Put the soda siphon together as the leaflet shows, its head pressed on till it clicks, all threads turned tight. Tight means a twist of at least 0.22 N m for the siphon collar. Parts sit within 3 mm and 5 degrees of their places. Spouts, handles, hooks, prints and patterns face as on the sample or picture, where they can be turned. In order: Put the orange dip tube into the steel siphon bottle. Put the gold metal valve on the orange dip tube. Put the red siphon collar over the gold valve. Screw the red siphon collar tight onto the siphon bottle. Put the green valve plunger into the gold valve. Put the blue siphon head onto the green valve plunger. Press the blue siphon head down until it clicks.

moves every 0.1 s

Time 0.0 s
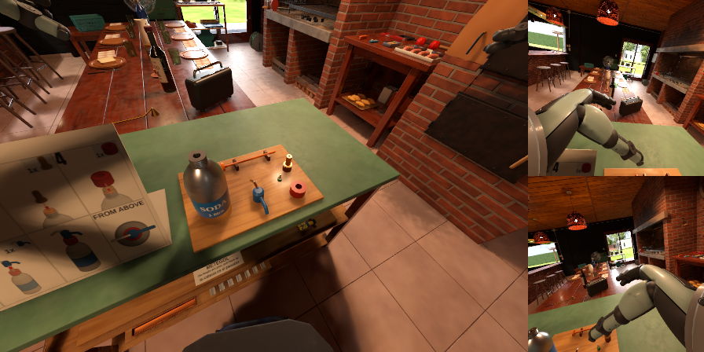C549 R567515302414546522511475596081t513490603i518589604m503590605e630565246 L439511312558554561567510427081t513510603i518411604m503411605e372527240

R500498499 L500499499
B499499505
B496497519
B493494536
B490491551
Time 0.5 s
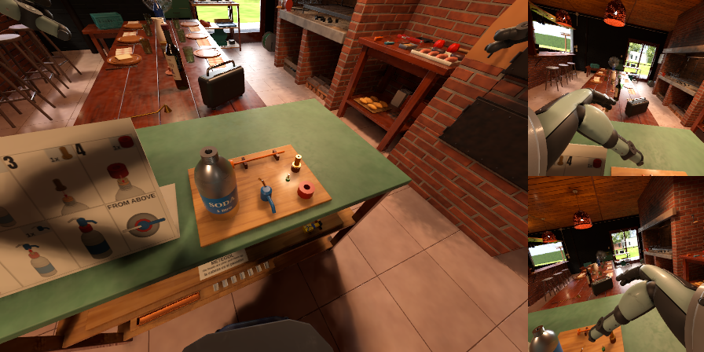C549 R567515302414546522511475596081t513490603i518589604m503590605e631565244 L439511312558554561567510427081t513510603i518411604m503411605e372527243

B488489560
B487488562
R500499499 L500498499 B488489559
B491491549
B494494534
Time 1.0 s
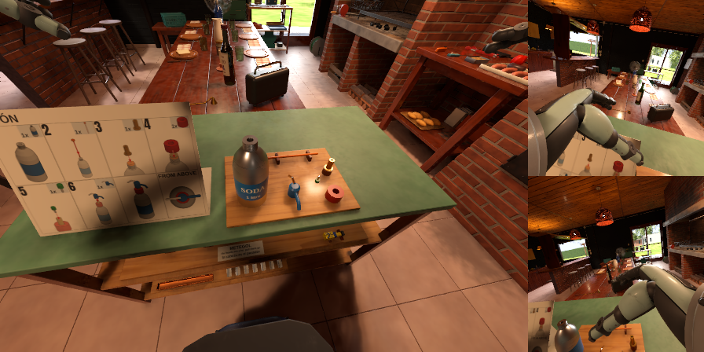C549 R567515303414546522511475596081t513490603i518589604m503590605e630565246 L439511312558554561567510427081t513510603i518411604m503411605e372527243

B497497517
hold
hold
hold
hold
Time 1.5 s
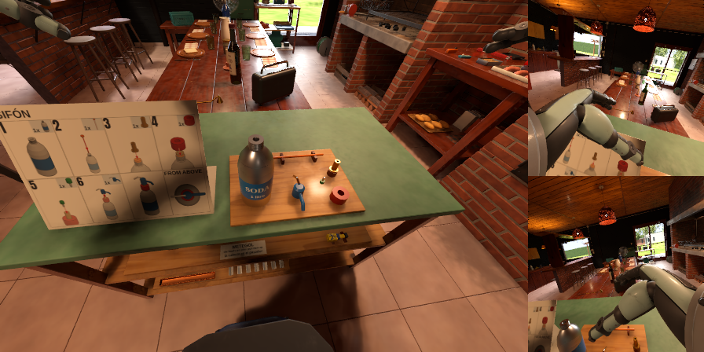C549 R567515302414546522511475596081t513490603i518589604m503590605e630565246 L439511312558554561567510427081t513510603i518411604m503411605e372527240

hold
Rm500497500
Ri498500500m500480498
Ri496500500m501457483
Ri496500500m502453463
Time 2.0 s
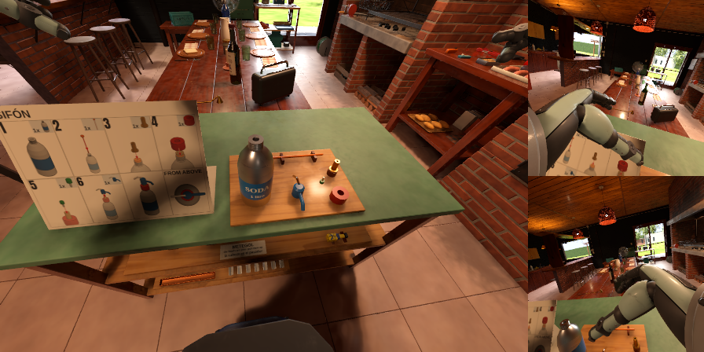C549 R567515302414546522511475596070t513490603i515589604m504556596e630565246 L439511312558554561567510427081t513510603i518411604m503411605e372527240

Ri497500500m501471463
Rm501489477
hold
Rm500499495
hold
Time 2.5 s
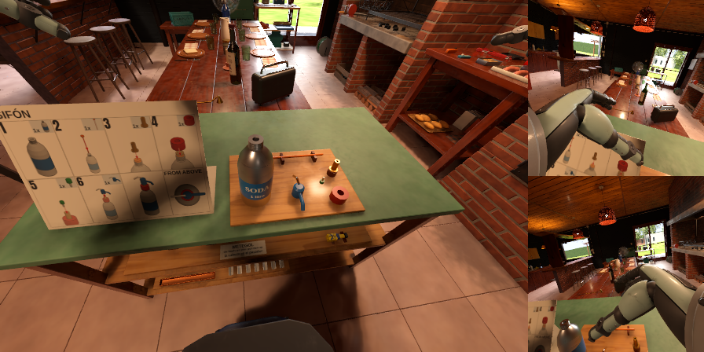C549 R567515302414546522511475596061t513489603i513589604m505537564e630565246 L439511312558554561567510427081t513510603i518411604m503411605e372527240

Lt500502500i500497499m500499500
Lt500508496i500490495m500494497
Lt499514492i500482489m500489494
Lt500516489i500484489m500483489
Lt500513490i500487490m500488491
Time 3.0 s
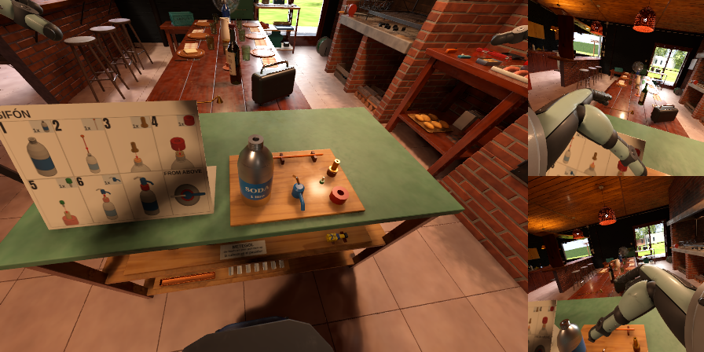C549 R567515302414546522511475596061t513489603i513589604m505537562e630565246 L439511312558554561567510427081t512525594i518396597m503397597e372527240

Lt500508492i500491492m500491492
Lt499504496i500494494m500494495
Lt500502498i500495495m500496497
Li500496495
Lt501500500i500500498m500501500
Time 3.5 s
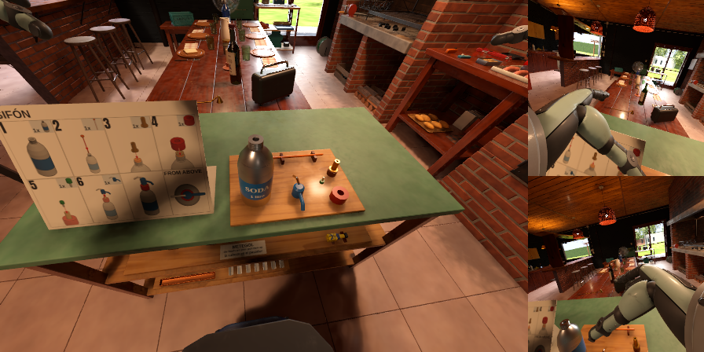C549 R567515302414546522511475596061t513489603i513589604m505537562e630565246 L439511312558554561567510427081t512531589i517391593m503389591e372527240

R495504504499500499500t500506501i500495501 L501504499500503500500t501496504i500506503m500505504
R489513512498499497500t500511501i500489501 L503512500499507501500
R482522520497498494500t500512501i500487501 L505520500498511502500t500496504m500504504
R478529527496497492500t500512500i500487500 L507526500498514502500t500497503m500504503
R475533530495497492500t500503500i500498500 L508530499497517502500
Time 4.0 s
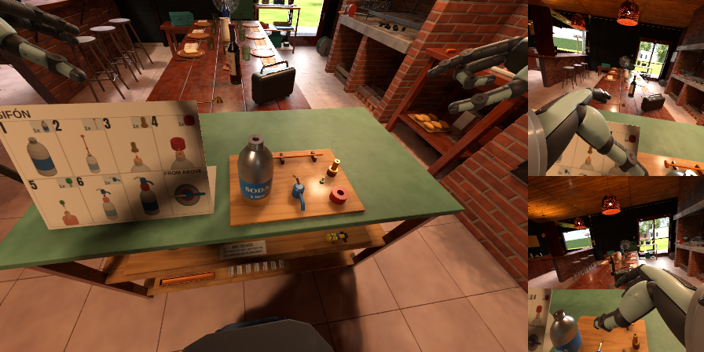C549 R559526313418555516505480598038t513504605i513573605m505537562e630563249 L443521312566558548552510415081t513526594i517397596m503396596e369532237

R474534530495498492500t501516499i501484499m500500499 L509531499497518502500t500498501
R474534530496498491500t500503500i500497500m501500500e497482516 L510531499498517502500t500497501i500504502m500502501
R474534531496498491500t500502500e494477521 L510531499498517502500t500499500i500501500m501500500
R474535531495498491500t499498500i499504500m500500501e493472522 L510531500497518502500m500499500
R475535531495498491500e490478527 L509531500497518502500m500499500
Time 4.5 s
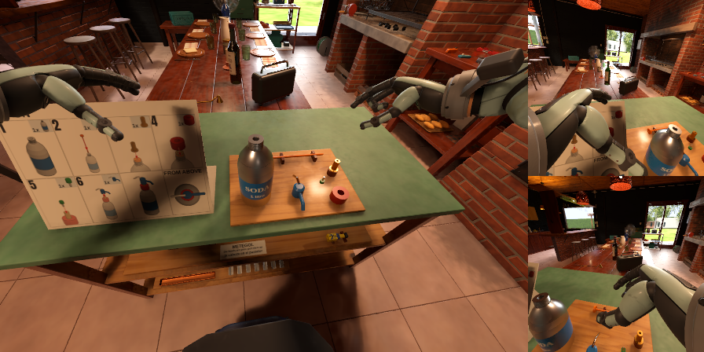C549 R545546329428569506498489599031t513509605i513569605m505537562e628552258 L449539311576562521521506402081t513524595i517398596m504397597e367543236

R476534531496498492500e483496537 L510532499497517502500
R475534532496498492500 L511531499497517503500
R474534531495498491500 L511530500498517503500
R473535531495498491500 L511531500498517502500e508531515
R472535531496497491500 L509527499498516502500e509528515
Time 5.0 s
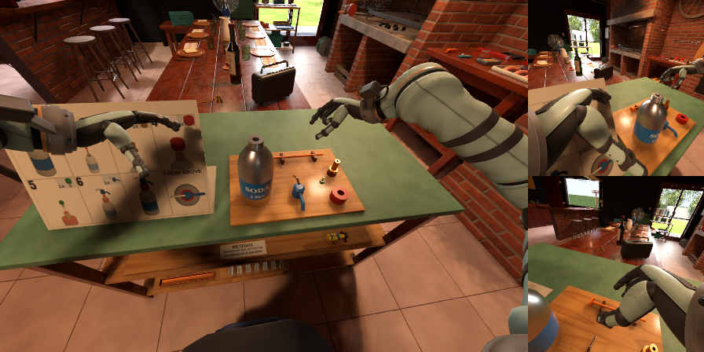C549 R531567347440580495492500600031t513509604i513569605m505537563e616557279 L454557311575566493489502401081t513524595i517398596m504396597e370558242

R472535531496497491500 L507522499498513502500
R473534531496498491500 L505513499499508501500
R473534530496498491500 L503504498
R473536527495498491500
R474539523495498491500
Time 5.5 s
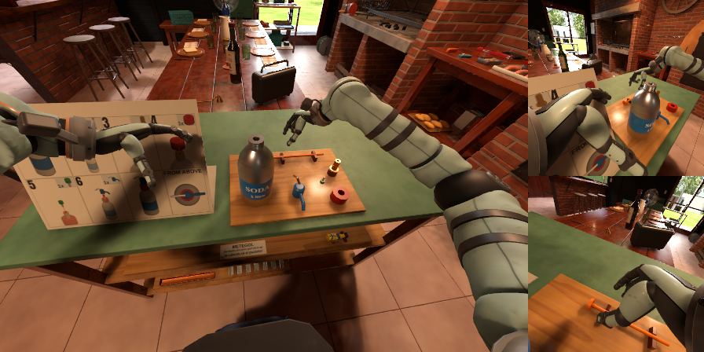C550 R517587362455588484487511599031t513509604i513569605m505537563e595565296 L456562310573567485479500402081t513524595i517398596m504396597e372564245

R478535515497498492500
R484527506498498494500 L500498499
R491516501499499497500
R497505499500500499500
hold
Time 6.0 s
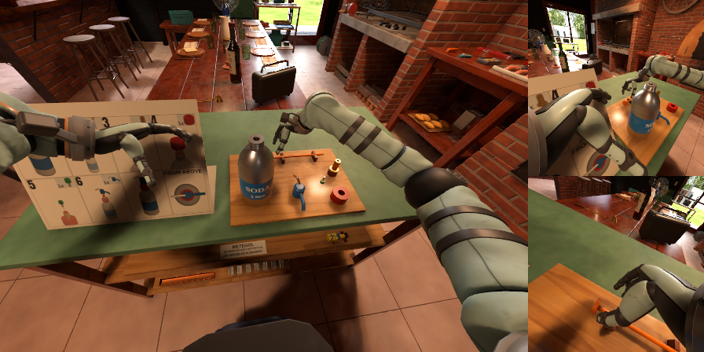C550 R511598365462590480486516598031t513509604i513569605m505537563e584569300 L456562310573567485479500402081t513524595i517398596m504396597e372563245

hold
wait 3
R500497498
L500497498
R501497498
hold
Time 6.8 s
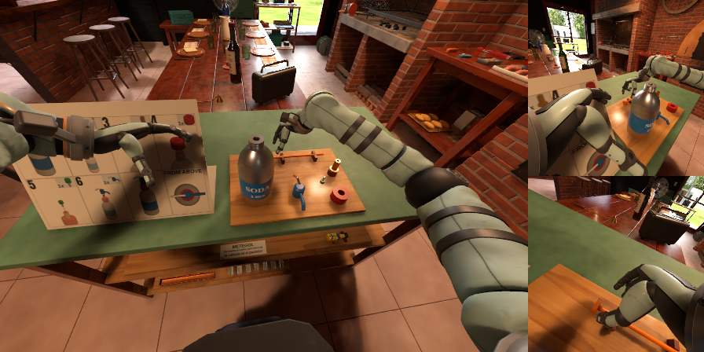C550 R511597365462590480486515598031t513509604i513569605m505537563e585569300 L456562310573566485479500402081t513524595i517398596m504396597e372563245

hold
R500500499
R498506498
R495513496
R493518495
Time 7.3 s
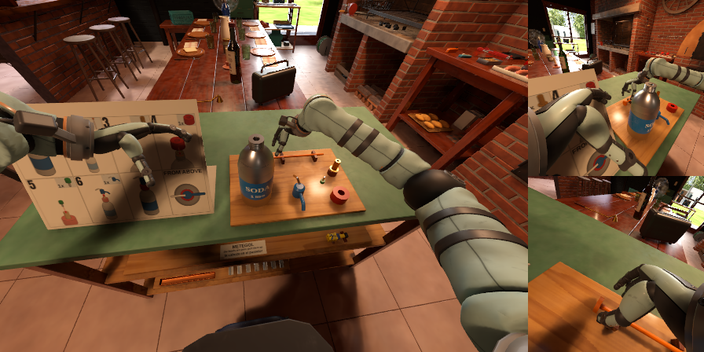C550 R510601365462590480486515598031t513509604i513569605m505537563e584570300 L456562310573566485479500402081t513524595i517398596m504396597e372563245

R493520495
R494515495
R496508496
R499503498
hold
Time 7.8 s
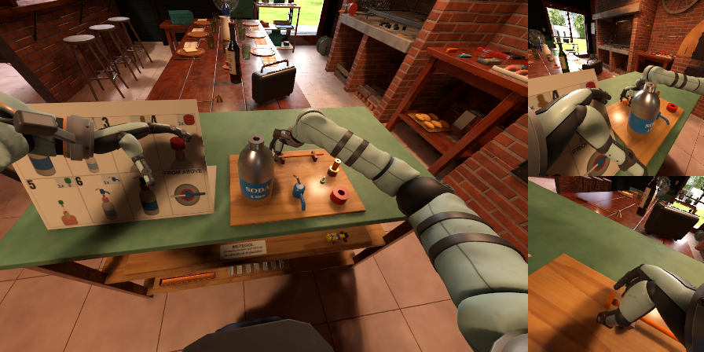C550 R507608363462590480486515598031t513509604i513569605m505537563e583574299 L456562310573566485479500402081t513524595i517398596m504396597e372563245

hold
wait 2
Rt500506500i500494500
Rt500512500i500489500
Rt500512500i500488500
Rt500511500i500488500
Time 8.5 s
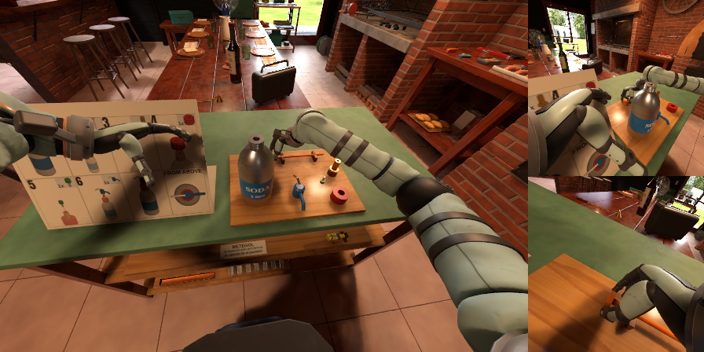C550 R507608363462590480486515598016t513519605i513559605m505537563e583574299 L456562310573566485479500402081t513524595i517398596m504396597e372563245

Rt500501500i500498500
Rt501506498i501493498m500500498
Rt501512496i502487496m500500497
Rt501515496i502485496
Rt501517496i502484496m500500497
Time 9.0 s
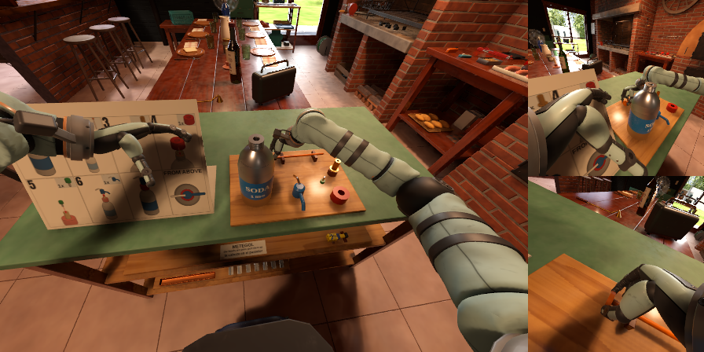C550 R507608363462590480486515598014t513520604i513557605m505537560e583574299 L456562310573566485479500402081t513524595i517398596m504396597e372563245

Rt501514497i502487497
R500496499t501508498i501492498m500500497
R500492499t501506499i501493498
R501483499m500500497
R501472499
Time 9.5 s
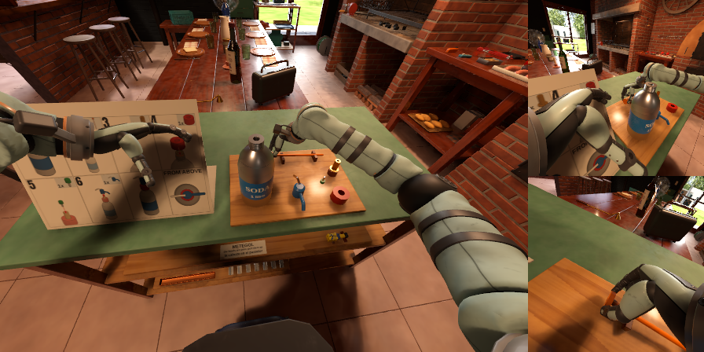C550 R507603363462590480486515598015t513519604i513557605m505537556e583573299 L456562310573566485479500402081t513524595i517398596m504396597e372563245

R501462498499500502500m500500498
R501455497497499507500
R501453495496498512500
R500456492496498516500t501509498m500501499
R499457489496498517500t501510498
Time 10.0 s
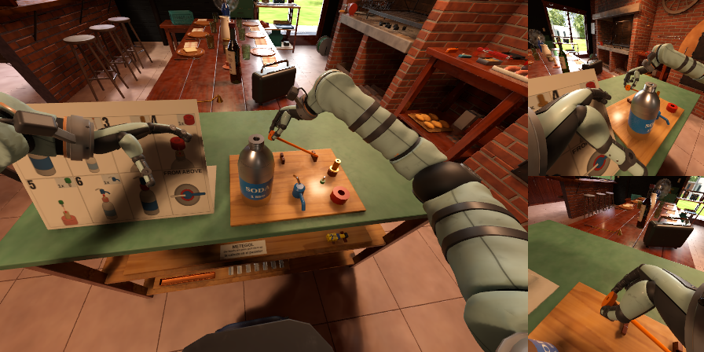C550 R507582361448582475481518597015t513519604i513557605m505537554e586565300 L456562310573566485479500402081t513524595i517398596m504396597e372563245

R498458486495497518500t501511498i501491498m500501499
R497459484495497518500t501512497i501489497m500500499
R496459483495497518500t501514497i502487497
R496459482495498518500t501515496i502485496
R496460482495498518500t501516496
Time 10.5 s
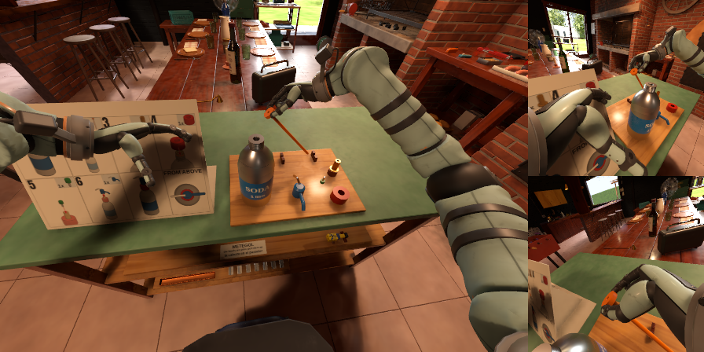C550 R504557352424555465470518594014t513521604i513557605m505538553e591563298 L456562310573566485479500402081t513524595i517398596m504396597e372563245

R496460482495497518500i502484495e500505498
R496460482495497518500e498506499
R496460481495497517500
R496461482495497517500
R495460482495497518500
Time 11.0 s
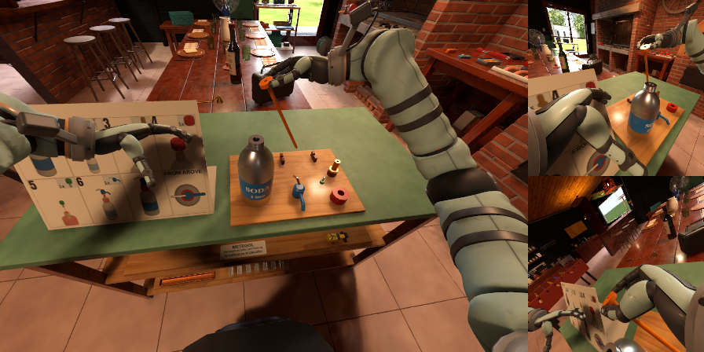C549 R501535342413524457460515590014t513521604i513557605m505538553e592565297 L456562310573566485479500402081t513524595i517398596m504396597e372564245

R495460482495498518500
R495460482495498518500
R495460482495497518500
R494460482495497518500
R494462481496498518500
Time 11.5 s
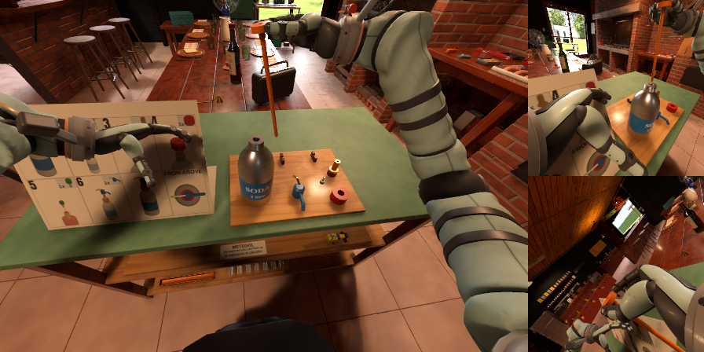C549 R498513333413491452452509587014t513521604i513557605m505538553e589566298 L456562310573567485479500402081t513524595i517398596m504396597e372563245

R495467483496498518500
R496476486496498516500
R497487489496498514500e485519501
R498496492497498512500e486522499
R499503495498499509500e489521497
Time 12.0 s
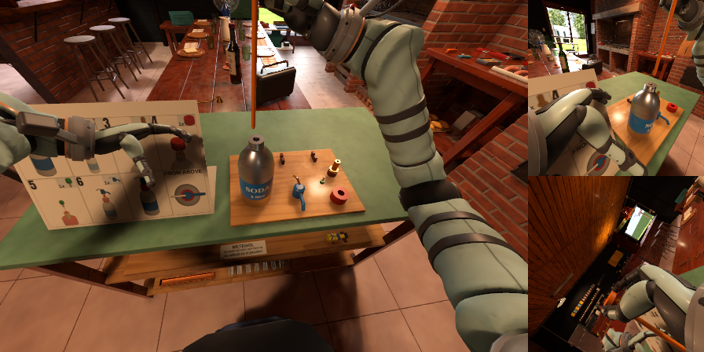C549 R496504327419467451448502585014t513521604i513557605m505538553e584573299 L456562310573566485479500402081t513524595i517398596m504396597e372563245

R499507497498499507500e491520496
R499508497499499505500
R500507498
R501504499500500501500
hold
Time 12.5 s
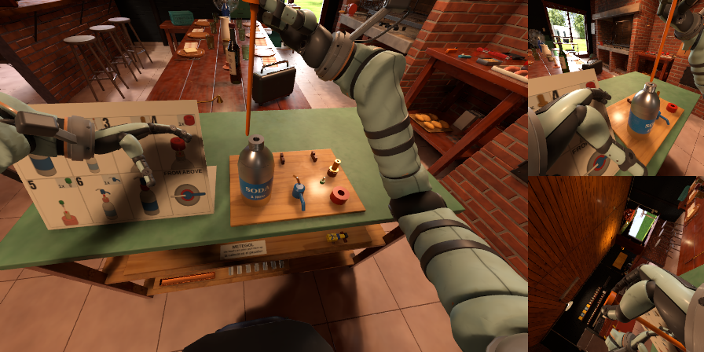C549 R496508327423459451447500585014t513521604i513557605m505538553e581580297 L456562310573566485479500402081t513524595i517398596m504396597e372563245

hold
hold
hold
hold
R501499498501500499500
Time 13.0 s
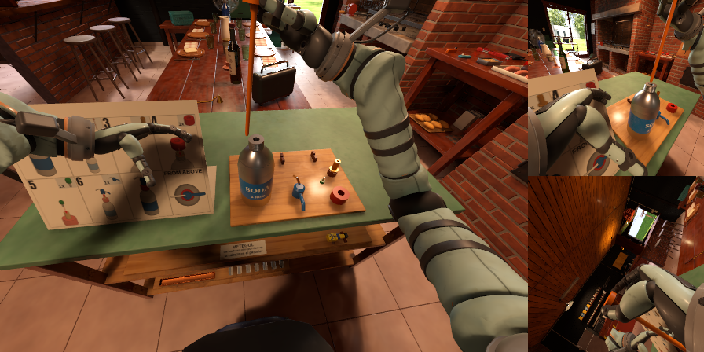C549 R496508327423460451447500585014t513521604i513557605m505538553e581580297 L456562310573566485479500402081t513524595i517398596m504396597e372563245

R501500499501500497500
R501501499502500495500
R501501499503500494500
R501500499502500495500
R501500500502500496500
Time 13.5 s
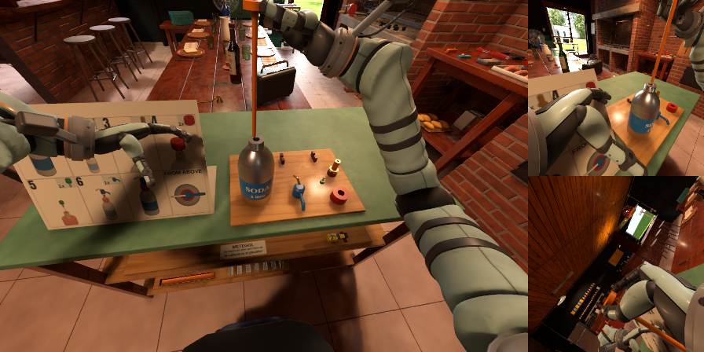C549 R496509327420468450447501585014t513521604i513557605m505538553e583577297 L456562310573566485479500402081t513524595i517398596m504396597e372563245

hold
hold
hold
hold
hold
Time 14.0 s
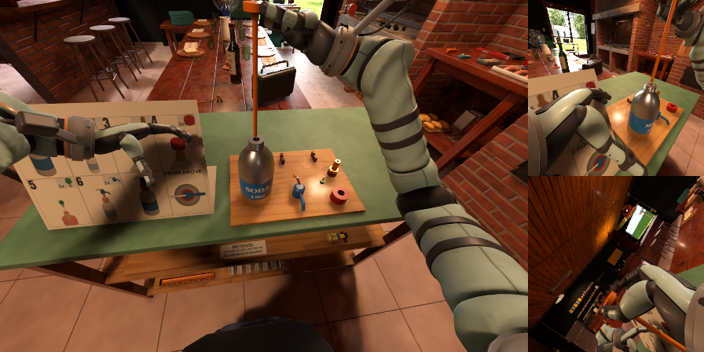C549 R496509327419470449447501585014t513521604i513557605m505538553e584577298 L456562310573566485479500402081t513524595i517398596m504396597e372563245

hold
hold
R501499499
R502500499
R502502499
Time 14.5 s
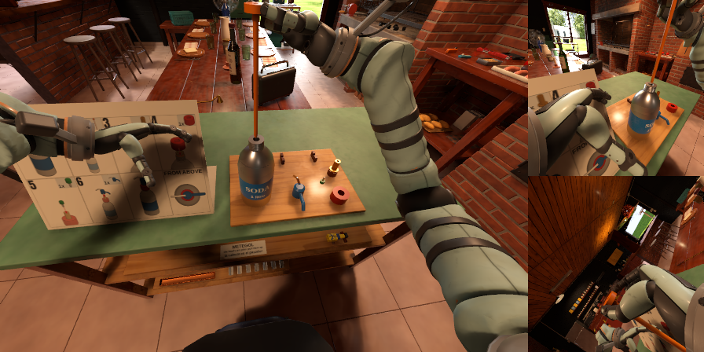C549 R496510327419470449447501585014t513521604i513557605m505538553e584577297 L456562310573566485479500402081t513524595i517398596m504396597e372563245

R501505499
R501507498
R501509498
R500512499
R500515499
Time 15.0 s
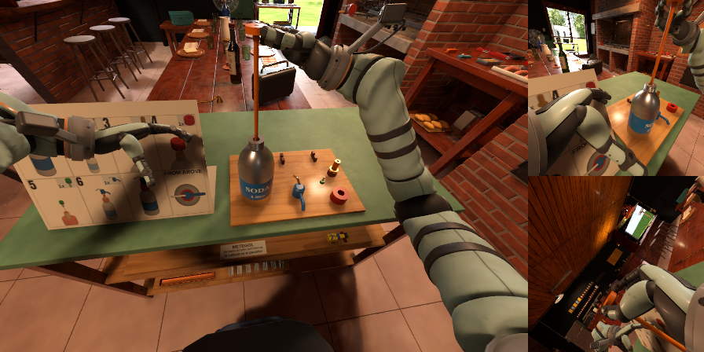C549 R496515327419470450447501585014t513521604i513557605m505538553e584581295 L456562310573566485479500402081t513524595i517398596m504396597e372563245

R500520499
R500525498
R500531498
R500537498
R500540498500500499500
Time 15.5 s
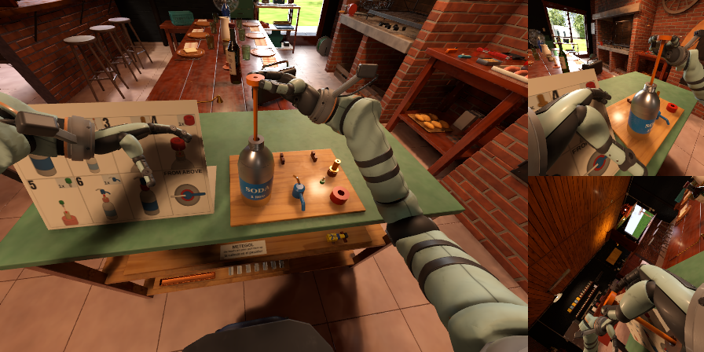C549 R496533327419470450447501585014t513521604i513557605m505538553e583593289 L456562310573566485479500402081t513524595i517398596m504396597e372563245

R500541499
R500541499
R501540499e489525479
R501536499
R500529498
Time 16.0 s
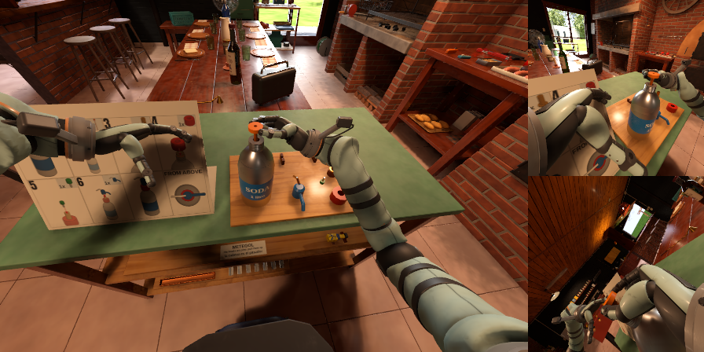C549 R496555327419470450447502585014t513521604i513557605m505538553e580607277 L456562310573567485479500402081t513524595i517398596m504396597e372564245

R500519499 L501499499
R500510499
R500504499
Rt501513496i502487496
Rt500511497i501490497
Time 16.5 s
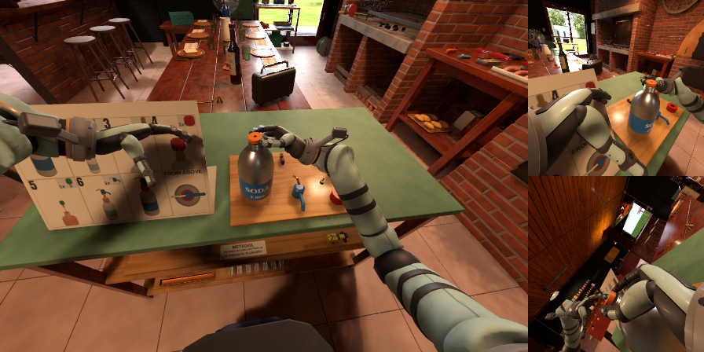C549 R496560327419470450447502585014t513520604i513557605m505538553e578610275 L456562310573567485479500402081t513524595i517398596m504396597e372564245

Rt500507499i501494499
hold
hold
Rt500504499i500496499
Rt500500499i500499500
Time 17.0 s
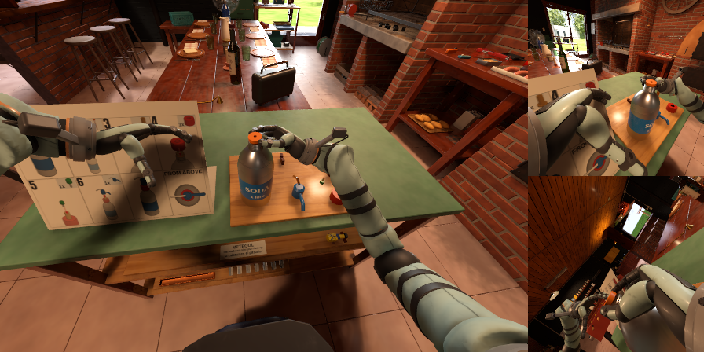C549 R496560327419470450447502585015t513520605i513558605m505538553e579609275 L456562310573566485479500402081t513524595i517398596m504396597e372564245

Rt500499500i500501500
Rt500499500i500502500
Rt500498500i500502500
Rt500497500i500503500
Rt500493500i500507500m500499503
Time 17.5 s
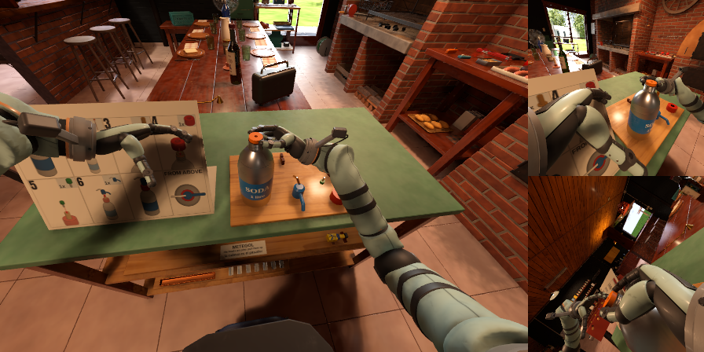C549 R496560327419470450447502585020t513516604i513561606m505538553e579609275 L456562310573566485479500402081t513524595i517398596m504396597e372564245

R501498499m500500505
Rt500496500m500500505
Rm500500505
Ri500501500m500500504
Rm500499504
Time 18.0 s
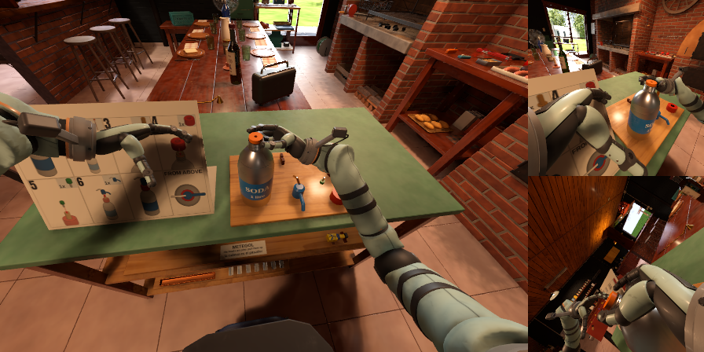C549 R496560327419470450447502585028t513511604i513567605m505537560e579609275 L456562310573566485479500402081t513524595i517398596m504396597e372564245

R503498500
R508498503
R516497508501501498500
R526495513501504495500
R532496515500507492500
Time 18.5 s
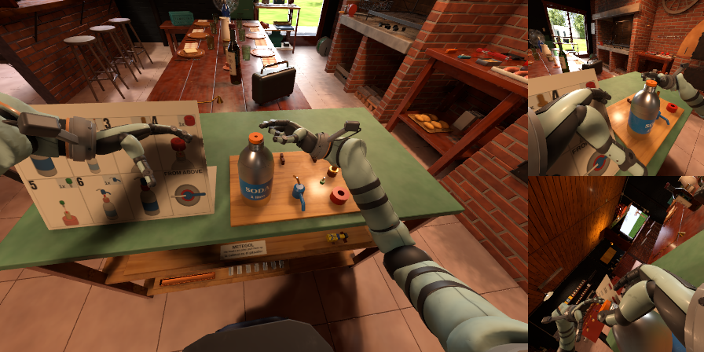C549 R504559332415475453450504587028t513511604i513567605m505536562e583607275 L456562310573566485479500402081t513524595i517398596m504396597e372564245

R533499513499510489500
R532501509499512487500
R532504505500513486500
R532508503500512486500e532484487
R532511502500512486500e529485485
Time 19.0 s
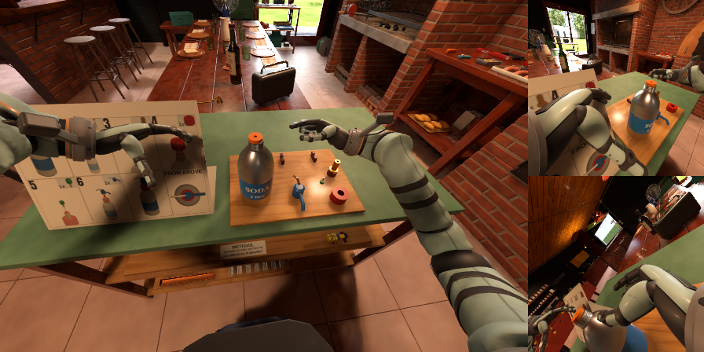C549 R522563337404497474474515595028t513511604i513567605m505536562e602597271 L456562310573566485479500402081t513524595i517398596m504396597e372564245

R532512501500512485500e528483483
R531512501499513485500
R531512500499513486500
R531512500500512486500
R531512501500512485500
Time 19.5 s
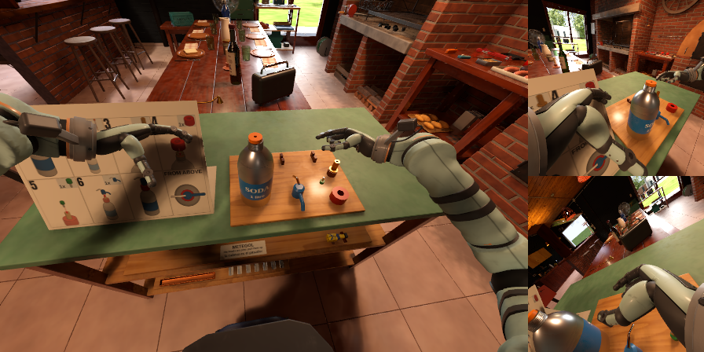C549 R539572339403524497502519598028t513511604i513567605m505536562e617587260 L456562311573566485479500402081t513524595i517398596m504396597e372564245

R530512501499512485500e516483485
R530512501500512486500
R530512501500513486500
R530512500499513486500
R530512500499512485500
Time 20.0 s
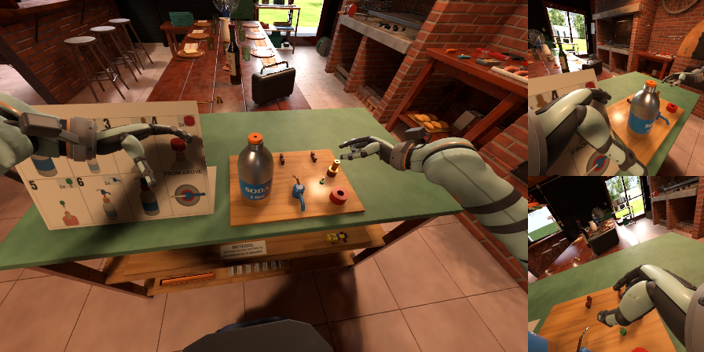C549 R556580341415549519530515594028t513511604i513567605m505536562e625578251 L456562311573566485479500402081t513524595i517398596m504396597e372564245

R528513501500512485500
R526513502500513485500
R520515503499513486500
R512517505499512486500e497503508
R504515506500511487500e494507514
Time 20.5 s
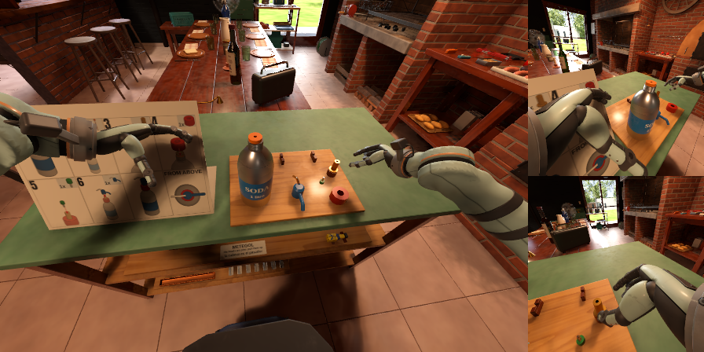C549 R568590344438570535553505584028t513511604i513567605m505536562e627575250 L456562311573567485479500402081t513524595i517398596m504396597e372564246

R497513506500509489500e492508517
R494509504500506493500
hold
hold
hold
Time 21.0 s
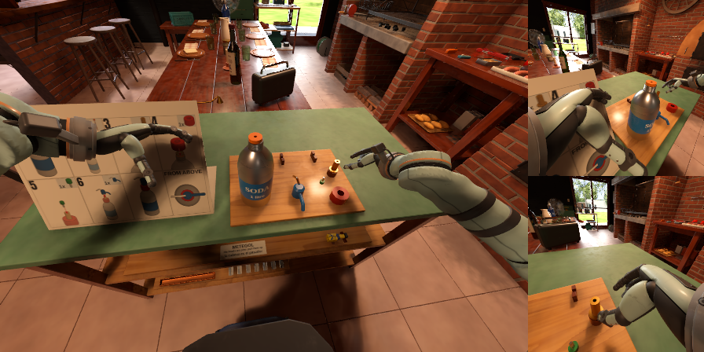C549 R567593346446574540560500580028t513511604i513567605m505536562e625577254 L456562311573567485479500402081t513524595i517398596m504396597e372564245

hold
hold
R495504502t500502500i500499500
R490510506t500506499i500494499m500500499
R488514508t500502500i500498500m500501500
R488515508t500504500i500496500
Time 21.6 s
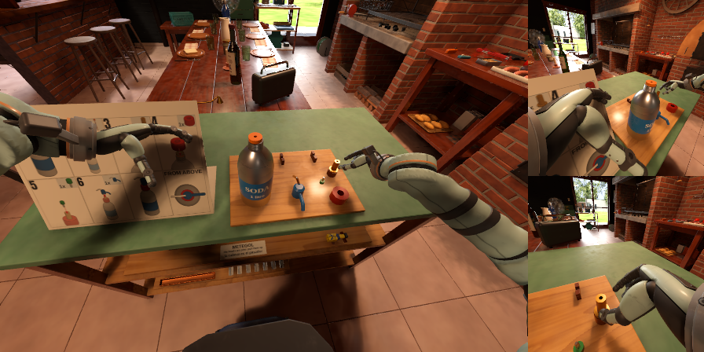C549 R563598348446574540560500580023t513515604i513563605m505536562e622582257 L456562311573567485479500402081t513524595i517398596m504396597e372564245

R490511506t500510499i501491499m500500498
R494506503t500502500i500497500m500499500
R497502501t500498500i500503500m500500501
hold
R500499499
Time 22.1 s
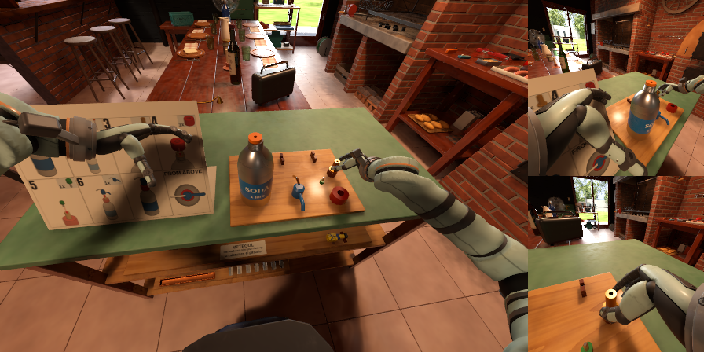C549 R560602350446574540560500580020t513517604i513563605m505537562e619586259 L456562311573567485479500402081t513524595i517398596m504396597e372564245

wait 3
Rt500505500i500496500
R501498498
Ri500496500
Rt500503500i500496500
R500498499t500503500i500496500
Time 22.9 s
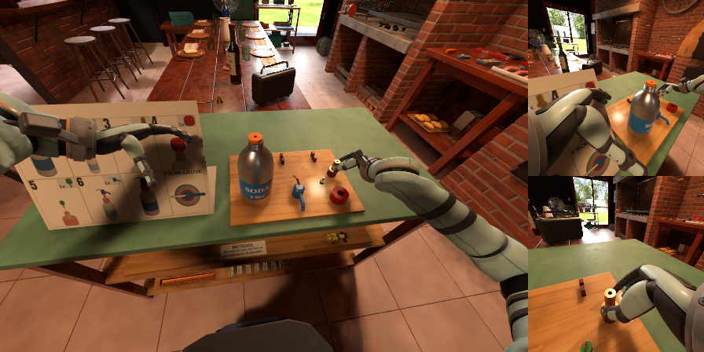C549 R560602350446574540560500580015t513521604i513559605m505537563e619585259 L456562311573567485479500402081t513524595i517398596m504396597e372564245

Rt500503500i500496500
Rt500503500i500496500
Rt500503500i500496500
Rt500503500i500496500
Rt500503500i500496500
Rt500504500
